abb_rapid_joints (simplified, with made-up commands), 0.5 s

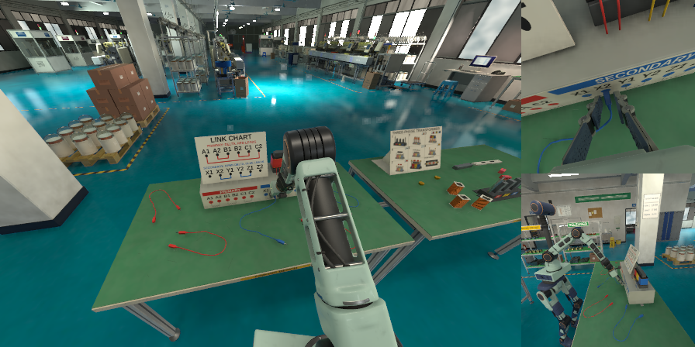R joints -15 53 -9 92 74 11 -75, 701 127 66, 50 16 -85, 29 -96 -1, 28. Torso joints 403. Base. Camera 6 143 752, 79 7 -61, 9 -100 0
MoveAbsJ [-15.3,52.9,-9.1,92.3,73.7,10.5,-75.1], v10, fine, tool0;
g_MoveTo 27.9;
Set_torso [403.1];
Set_base [0.0,0.0,0.0];

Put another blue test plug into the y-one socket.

MoveAbsJ [-16.4,48.2,-9.0,97.9,75.3,8.0,-74.0], v60, fine, tool0;
Set_torso [401.8];
